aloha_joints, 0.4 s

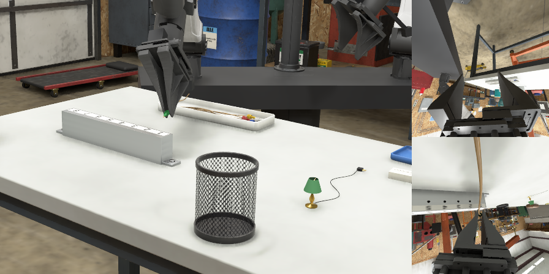R joints -10 49 59 23 91 18, 683 -402 72, 75 -15 -64, 38 89 23, 8. L joints 37 -8 118 43 61 -31, 269 68 110, 4 -62 -78, 97 21 -13, 75. Camera 1857 -494 389, -95 13 -30, 13 99 3
[0.639, -0.144, 2.058, 0.753, 1.071, -0.549, 1.00, -0.180, 0.847, 1.021, 0.394, 1.588, 0.322, 0.10]

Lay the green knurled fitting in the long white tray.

[0.639, -0.144, 2.058, 0.753, 1.071, -0.549, 1.00, -0.245, 0.823, 0.985, 0.550, 1.338, -0.034, 0.04]
